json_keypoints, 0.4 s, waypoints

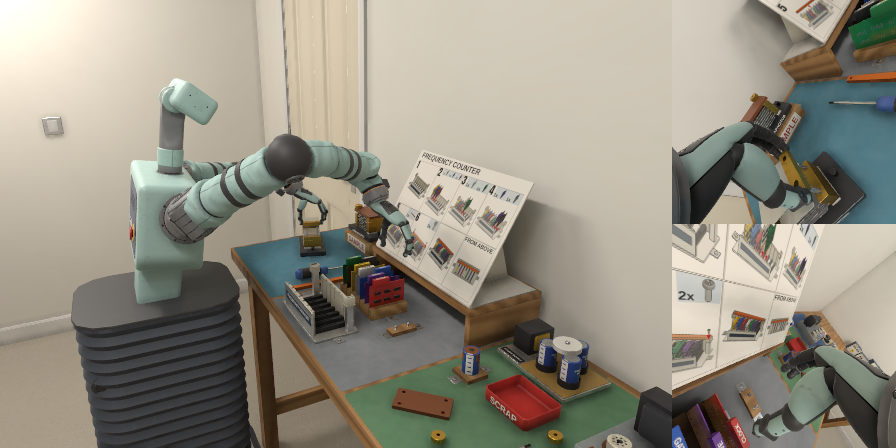R 510 -386 192, 0 0 -100, 31 -95 0, 66, tips 13 0 105, 18 78 105, 3 78 105. L 483 101 112, 1 1 -100, -95 31 0, 51, tips 14 -6 104, 18 -69 105, 3 -69 105. Base. Camera -73 -1383 658, 37 87 -33, 91 -40 -2
{"right": {"points": [510.1, -386.0, 312.4, 496.9, -345.3, 192.3, 523.2, -427.0, 192.4], "thumb": [12.7, -0.1, 104.6], "index": [18.0, 78.2, 105.3], "middle": [3.4, 78.5, 105.5]}, "left": {"points": [482.3, 99.3, 232.0, 449.7, 112.0, 111.9, 516.9, 90.1, 112.1], "thumb": [13.5, -6.0, 104.3], "index": [18.0, -69.0, 105.3], "middle": [3.2, -69.5, 105.4]}, "base": [0.0, 0.0, 0.000]}

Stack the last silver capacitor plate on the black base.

{"right": {"points": [510.1, -385.9, 312.5, 496.8, -345.0, 192.4, 523.2, -427.1, 192.5], "thumb": [12.7, -0.5, 104.7], "index": [18.0, 78.4, 105.3], "middle": [3.5, 78.7, 105.5]}, "left": {"points": [481.4, 98.8, 224.5, 456.4, 110.3, 104.4, 509.5, 92.3, 104.7], "thumb": [13.6, -25.9, 102.3], "index": [18.1, -56.1, 104.3], "middle": [3.3, -62.6, 104.2]}, "base": [0.1, -0.2, 0.000]}
